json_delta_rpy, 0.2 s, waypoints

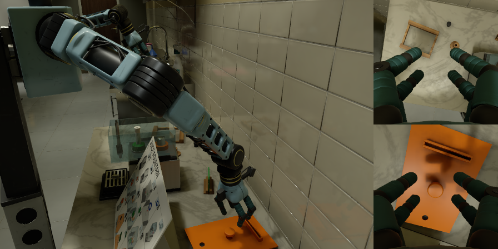R 435 -447 852, 21 2 -98, 11 -99 0, 47, tips 19 -32 131, 19 31 131, -19 32 131, -19 -32 131. L 472 269 1212, 46 -8 -88, -18 -98 0, 37, tips 18 26 131, 19 -26 131, -19 -26 131, -19 26 131. Base. Camera -40 -970 1423, 47 80 -38, 86 -51 -1

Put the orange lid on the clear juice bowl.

{"right": {"position": {"x": -2.1, "y": 0.0, "z": -16.7}, "grip": 0.43, "thumb": {"thumb_x": 0.0, "thumb_y": 0.0, "thumb_z": 0.4}, "index": {"index_x": 0.0, "index_y": 0.7, "index_z": 0.4}, "middle": {"middle_x": 0.0, "middle_y": 0.4, "middle_z": 0.0}, "ring": {"ring_x": 0.0, "ring_y": -0.4, "ring_z": 0.0}}, "left": {"position": {"x": 0.0, "y": 0.1, "z": 0.0}, "thumb": {"thumb_x": 0.0, "thumb_y": 0.5, "thumb_z": 0.0}, "index": {"index_x": 0.0, "index_y": 0.3, "index_z": 0.0}, "middle": {"middle_x": 0.0, "middle_y": 0.2, "middle_z": 0.0}, "ring": {"ring_x": 0.0, "ring_y": 0.2, "ring_z": 0.0}}, "base": {"forward": 0.0, "left": 0.1, "turn_left": 0.0}}
